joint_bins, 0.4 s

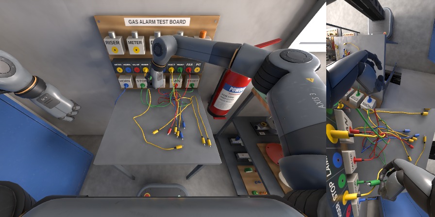R joints 92 40 -81 74 -74 67 1, 612 79 927, 47 68 -56, -43 -37 -82, 0, tips 15 39 106, 24 52 108, 6 45 63, -14 43 56. L joints 75 127 -77 125 -65 67 55, 407 372 954, 62 30 -72, 44 63 64, 6, tips 17 -30 107, 25 -63 109, 6 -44 75, -13 -40 67. Torso joints 531. Base. Head 0 50. Camera 127 0 1282, 65 0 -76, 0 -100 0

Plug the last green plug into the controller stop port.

127 116 129 94 135 135 112 0 128 128 128 128 128 128 128 128 128 128 128 128 128 129 128 129 128 128 128 18 128 128 128 128 128 128 128 128 128 128 128 128 128 128 128 128 128 128
